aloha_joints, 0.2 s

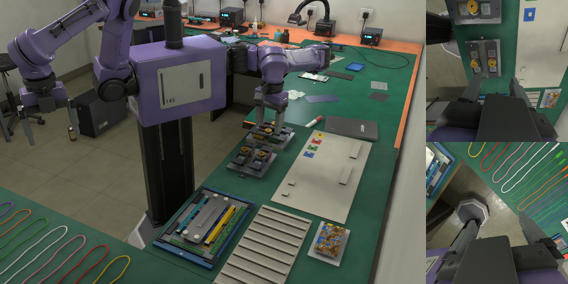R joints 165 -15 -51 105 49 -93 -26, 365 -459 1090, 0 0 -100, 0 -100 0, 94. L joints 96 52 102 120 -32 -129 -134, 410 159 966, 0 0 -100, 94 34 0, 60. Torso joints 653. Base. Camera 1260 -489 1563, -75 40 -53, 47 88 -1
[1.669, 0.899, 1.789, 2.091, -0.564, -2.243, -2.341, 0.64, 2.883, -0.255, -0.893, 1.824, 0.856, -1.631, -0.457, 1.00, 0.653, 0.000, 0.000, 0.000]

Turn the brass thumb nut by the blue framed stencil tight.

[1.677, 0.899, 1.787, 2.086, -0.554, -2.249, -2.339, 0.64, 2.883, -0.255, -0.893, 1.823, 0.857, -1.631, -0.457, 1.00, 0.652, 0.000, 0.000, 0.000]
